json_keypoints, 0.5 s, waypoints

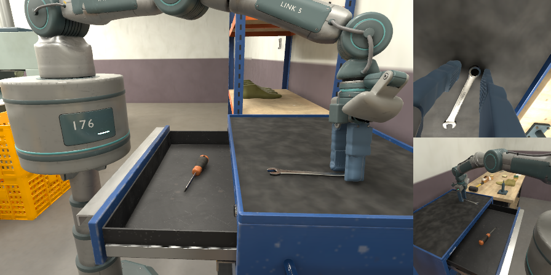R 765 288 975, 12 -10 -99, 73 -67 16, 39. Camera 906 -213 1194, -71 63 -31, 67 74 -1
{"arm": {"points": [749.8, 299.9, 1093.7, 743.2, 307.3, 970.5, 786.3, 267.8, 980.1]}}

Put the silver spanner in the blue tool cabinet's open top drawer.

{"arm": {"points": [745.7, 304.2, 1084.0, 753.2, 298.0, 963.9, 768.8, 283.9, 967.5]}}
